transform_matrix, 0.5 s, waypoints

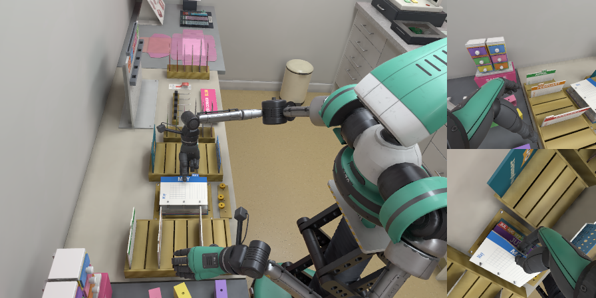R 550 -281 50, 7 77 -63, -4 -63 -78, 0, tips 15 39 124, 23 53 125, 6 53 125, -10 42 56, -22 42 51. L 547 114 170, 0 -56 -83, -100 0 -1, 96, tips 15 12 123, 21 -106 124, 4 -106 125, -13 -107 122, -28 -104 102. Base. Camera 640 631 1001, -18 -73 -65, -98 16 9
right matrix: 0.997 -0.044 0.067 0.550 -0.080 -0.629 0.773 -0.281 0.008 -0.776 -0.631 0.050; gripper: 0.000; thumb: 0.015 0.039 0.124; index: 0.023 0.053 0.125; middle: 0.006 0.053 0.125; ring: -0.010 0.042 0.056; little: -0.022 0.042 0.051
left matrix: -0.006 -1.000 0.005 0.547 -0.830 0.002 -0.558 0.114 0.558 -0.007 -0.830 0.170; gripper: 0.096; thumb: 0.015 0.012 0.123; index: 0.021 -0.106 0.124; middle: 0.004 -0.106 0.125; ring: -0.013 -0.107 0.122; little: -0.028 -0.104 0.102
base: 0.000 0.000 0.000

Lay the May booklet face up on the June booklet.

right matrix: 0.997 -0.045 0.067 0.550 -0.081 -0.631 0.772 -0.283 0.008 -0.775 -0.632 0.047; thumb: 0.016 0.053 0.118; index: 0.022 0.046 0.123; middle: 0.006 0.046 0.122; ring: -0.010 0.043 0.056; little: -0.021 0.042 0.051
left matrix: -0.006 -1.000 0.005 0.547 -0.830 0.002 -0.558 0.114 0.558 -0.008 -0.830 0.171
